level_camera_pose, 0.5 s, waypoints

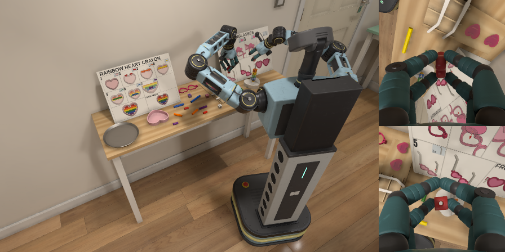R 354 696 1352, -41 76 51, 72 -8 69, 0, tips 19 -8 127, 19 4 126, -19 14 130, -19 -17 131. L 203 720 1270, 10 98 14, -80 0 60, 7, tips 19 10 131, 19 -13 131, -19 -14 130, -19 11 131. Base. Camera 923, -3 68 73, 100 4 0
R588674588459576551572492569000t500500500i500500500m500500500r500500500 L551680567510598514420500560007t500500500i500500500m500500500r500500500 B500500500

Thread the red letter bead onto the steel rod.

Rt500504498i500494496m500480491r500521490 L551680567510598514420500560000t500489495i500518492m500515494r501483492 B502480495
